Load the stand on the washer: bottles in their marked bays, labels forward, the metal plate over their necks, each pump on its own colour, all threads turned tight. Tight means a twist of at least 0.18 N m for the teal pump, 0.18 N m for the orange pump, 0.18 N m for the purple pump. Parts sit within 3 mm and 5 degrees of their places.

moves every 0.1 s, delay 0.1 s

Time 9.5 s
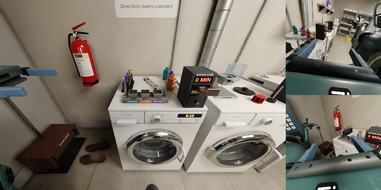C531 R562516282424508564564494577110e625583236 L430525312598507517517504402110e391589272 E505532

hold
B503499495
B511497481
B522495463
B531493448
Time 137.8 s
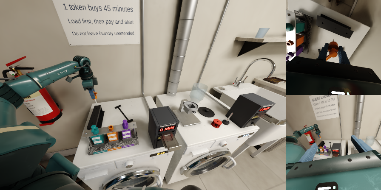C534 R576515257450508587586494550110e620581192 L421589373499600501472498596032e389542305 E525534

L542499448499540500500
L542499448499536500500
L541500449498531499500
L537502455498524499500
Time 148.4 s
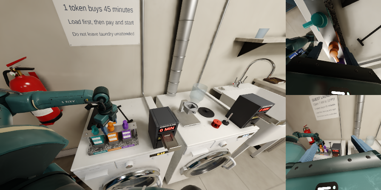C534 R576516257450508587586494550110e619582192 L455611333499600500537500593068e388547303 E525534

L500500500500500500460
L500500500500500500460
L500500500500501500465
hold
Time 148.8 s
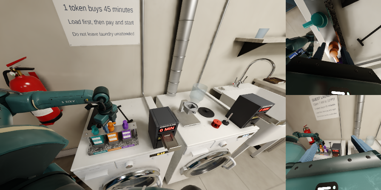C534 R576516257450508587586494550110e619582192 L455611333499600500537500593045e388547303 E525534

L500500500500500500500
hold
hold
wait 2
L500500500500522500500
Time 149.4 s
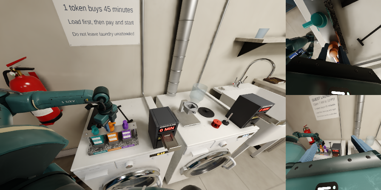C534 R576516257450508587586494550110e619582192 L455611333499600500537500593032e388547303 E525534

L500500500499544500500
L500500500499553501500
L500500500499553501500
L500500500499553501500
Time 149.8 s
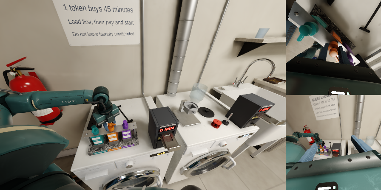C534 R576516257450508587586494550110e619582192 L455611333500600501572500569032e387547303 E525534

L500500500499553502500
L500500500499553502500
L500500500499554502500
L500500500499554502500
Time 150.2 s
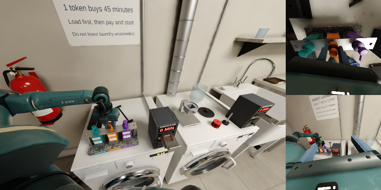C534 R576516257450508587586494550110e619582192 L455612333500600501599500487032e387547303 E525534

L500500500500554502500e500497502
L500500500500553502500
L500500500500553502500
L500500500500554501500
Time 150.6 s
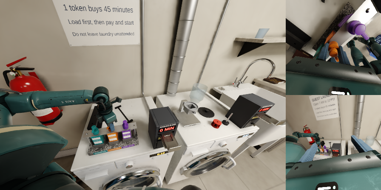C534 R576516257450508587586494550110e619582192 L455612333500600500560500420032e388546303 E525534

L500500500500554501500
L500500500500553501500
L500500500500553501500
L500500500500554501500
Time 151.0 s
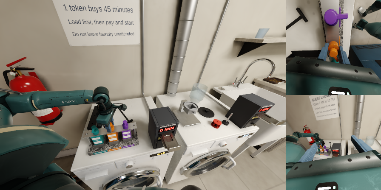C534 R576516257450508587586494550110e619582192 L455612333500600500484500401032e388547303 E525534

L500500500500554501500
L500500500499554501500
L500500500499554501500
L500500499499553501500
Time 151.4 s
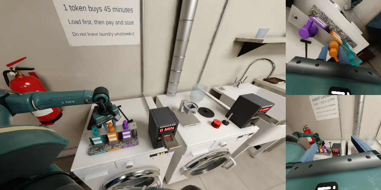C534 R576516257450508587586494550110e619582192 L455612333500600501424500435032e387547303 E525534

L500500499499553502500e501497503
L500500499499554502500
L499500500499552502500
L499501500500542502500
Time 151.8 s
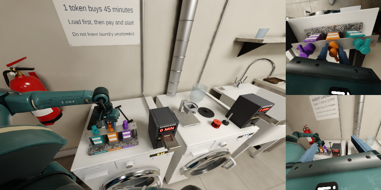C534 R576516257450508587586494550110e619582192 L455612333500600501402500520032e387546303 E525534

L499500500500531502500
L499500500500520502500
L499500500500511501536
L499500500500505501500
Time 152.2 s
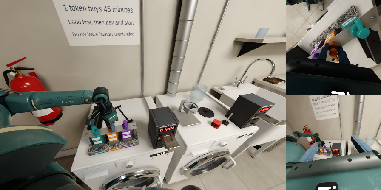C534 R576516257450508587586494550110e619582192 L455612333500600500423500564032e387546303 E525534

L500500500
hold
hold
hold
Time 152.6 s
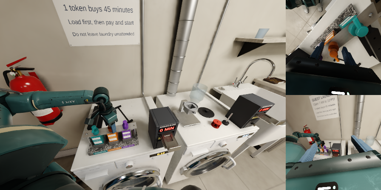C534 R576516257450508587586494550110e619582192 L455612333500600500426500567063e388547303 E525534

L500500500501497500500
L500500500501480500500
L500500500500461500500
L500500500500452499500
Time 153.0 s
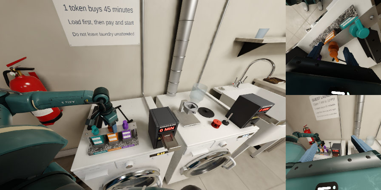C534 R576516257450508587586494550110e619582192 L455612333499600501418499557068e388547303 E525534

L500500500501451499500
L500500500501452499500
L501500500501451499500
L500500500501451499500
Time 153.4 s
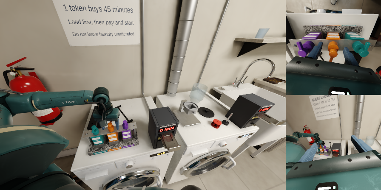C534 R576516257450508587586494550110e619582192 L455612333499600501401500489068e388547303 E525534

L500500500500451499500
L500500500500451499500
L500500500501451500500e500497502
L500500500501451500500
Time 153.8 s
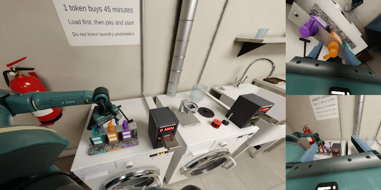C534 R576516257450508587586494550110e619582192 L455612333500600500434500425068e387547303 E525534

L501500501501451499500
L500501500500451499500
L500500500501452499500
L500500500501452499500
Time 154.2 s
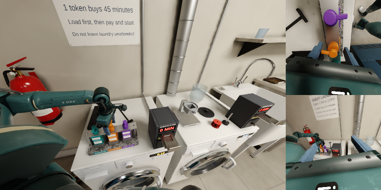C534 R576516257450508587586494550110e619582192 L455612333499600500502500400068e388547303 E525534

L500500500501452499500
L500500500500460500500
L500500500500471500500
L500500500500484500500
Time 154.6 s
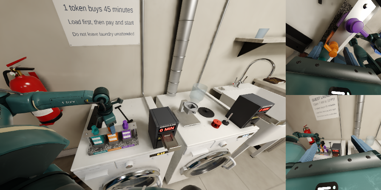C534 R576516257450508587586494550110e619582192 L455612333499600501564501423068e388547303 E525534

hold
hold
L500500500500500500460
L500500500500500500460
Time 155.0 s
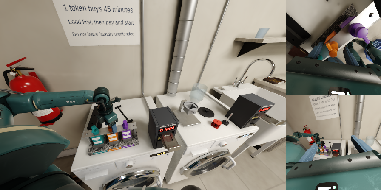C534 R576516257450508587586494550110e619582192 L455612333499600500574501433068e388547303 E525534

L500500500500500500460
L500500500500500500463
hold
hold
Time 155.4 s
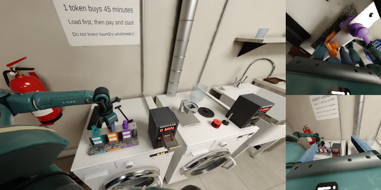C534 R576516257450508587586494550110e619582192 L455612333499600500574501433043e388547303 E525534

hold
hold
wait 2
L501500500500521500500
L501500500500541500500
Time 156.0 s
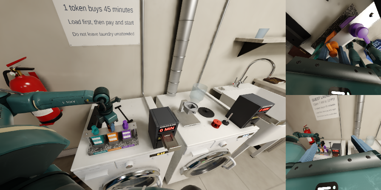C534 R576516257450508587586494550110e619582192 L455612333499600500574501433032e388547303 E525534

L501500500499548500500
L501500500499548501500
L501500500499548501500
L501500500499548501500e500496502
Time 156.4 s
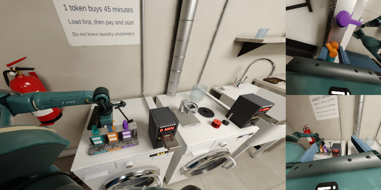C534 R576516257450508587586494550110e619582192 L455612333499600501518501402032e388547303 E525534

L500500500499548500500
L500500500499548500500
L500500500499548501500
L500500500499548501500
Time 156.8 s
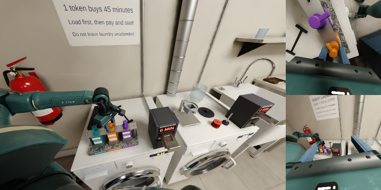C534 R576516257450508587586494550110e619583192 L455612333500600501449501414032e387546303 E525534

L500500499499548502500
L500500499499548502500
L500500500498548502500
L500500500498547502500
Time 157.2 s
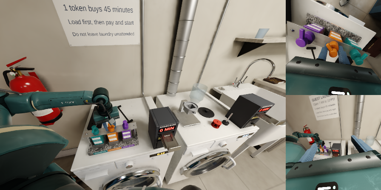C534 R576516257450508587586494550110e619583192 L455613333500600502405501469032e387547302 E525534

L500500500499542502500
L500500500500536502500
L500500500500527502500
L500500500500519501500
